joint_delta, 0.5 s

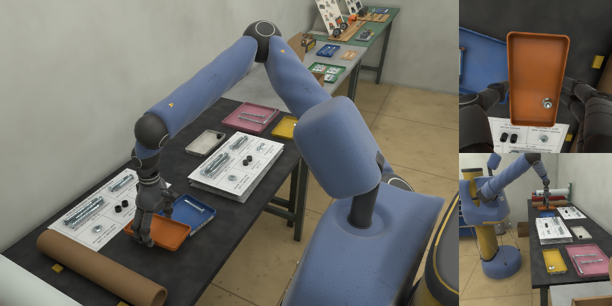R joints 123 17 -110 116 -67 24 84, 626 43 65, 1 1 -100, -24 97 1, 95, tips 0 -60 177, 15 58 178, -15 58 178. Torso joints 458. Base. Camera -91 527 881, 54 -63 -55, -77 -64 -2

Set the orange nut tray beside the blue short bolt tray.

R510574478530481497536485t500513500i500490500m500490500 B500500500
